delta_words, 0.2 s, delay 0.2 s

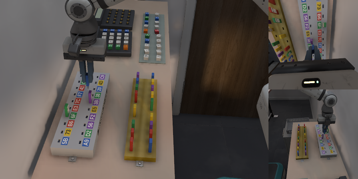R -121 550 756, 0 100 0, -100 0 6, 7. Camera 636, 2 62 79, 100 -3 0

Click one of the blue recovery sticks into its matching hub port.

R left 47 down 31 away 28 tipaway 0 close 7
